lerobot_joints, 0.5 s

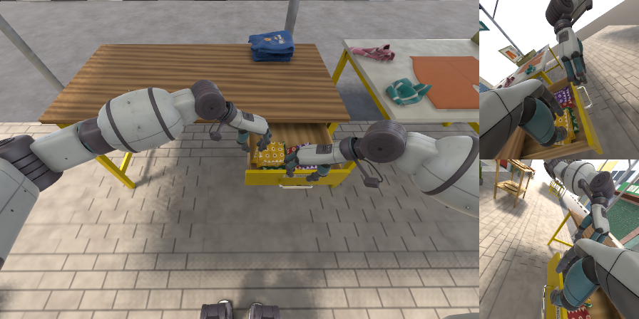R joints 55 71 -51 127 81 -47 -25, 508 -206 857, 4 6 -100, 36 93 7, 40, tips 21 28 153, 30 88 154, 6 88 154. L joints 83 38 -73 111 74 -54 -13, 610 -52 877, 1 -9 -100, -20 98 -9, 24, tips 21 -36 153, 30 -80 154, 6 -80 155. Torso joints 462. Base. Head 0 56. Camera 197 0 1409, 56 0 -83, 0 -100 0
{"right_j1.pos": 55.0, "right_j2.pos": 71.1, "right_j3.pos": -50.5, "right_j4.pos": 127.5, "right_j5.pos": 80.9, "right_j6.pos": -46.8, "right_j7.pos": -24.8, "right_grip.pos": 34, "right_thumb_x.pos": 21.2, "right_thumb_y.pos": 27.7, "right_thumb_z.pos": 152.7, "right_index_x.pos": 29.9, "right_index_y.pos": 88.4, "right_index_z.pos": 154.4, "right_middle_x.pos": 6.0, "right_middle_y.pos": 87.9, "right_middle_z.pos": 154.4, "left_j1.pos": 82.9, "left_j2.pos": 38.3, "left_j3.pos": -73.0, "left_j4.pos": 111.1, "left_j5.pos": 74.3, "left_j6.pos": -53.8, "left_j7.pos": -12.7, "left_grip.pos": 20, "left_thumb_x.pos": 21.0, "left_thumb_y.pos": -35.8, "left_thumb_z.pos": 153.3, "left_index_x.pos": 30.2, "left_index_y.pos": -80.2, "left_index_z.pos": 154.5, "left_middle_x.pos": 5.7, "left_middle_y.pos": -80.4, "left_middle_z.pos": 154.6, "t1.pos": 462.4, "forward.pos": 0.0, "left.pos": 0.0, "turn_left.pos": 0.0, "pan.pos": 0.0, "tilt.pos": 55.9}

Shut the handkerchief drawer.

{"right_j1.pos": 43.4, "right_j2.pos": 79.0, "right_j3.pos": -48.3, "right_j4.pos": 131.1, "right_j5.pos": 63.8, "right_j6.pos": -24.6, "right_j7.pos": -4.4, "right_grip.pos": 46, "right_thumb_x.pos": 21.2, "right_thumb_y.pos": 20.4, "right_thumb_z.pos": 152.7, "right_index_x.pos": 29.9, "right_index_y.pos": 95.7, "right_index_z.pos": 154.4, "right_middle_x.pos": 6.0, "right_middle_y.pos": 95.5, "right_middle_z.pos": 154.4, "left_j1.pos": 82.9, "left_j2.pos": 44.3, "left_j3.pos": -71.4, "left_j4.pos": 115.4, "left_j5.pos": 69.9, "left_j6.pos": -55.2, "left_j7.pos": -3.8, "left_grip.pos": 37, "left_thumb_x.pos": 20.9, "left_thumb_y.pos": -24.0, "left_thumb_z.pos": 153.3, "left_index_x.pos": 30.2, "left_index_y.pos": -92.5, "left_index_z.pos": 154.5, "left_middle_x.pos": 5.7, "left_middle_y.pos": -91.8, "left_middle_z.pos": 154.6, "t1.pos": 462.6, "forward.pos": 0.0, "left.pos": -0.1, "turn_left.pos": 0.0, "pan.pos": 0.0, "tilt.pos": 55.9}
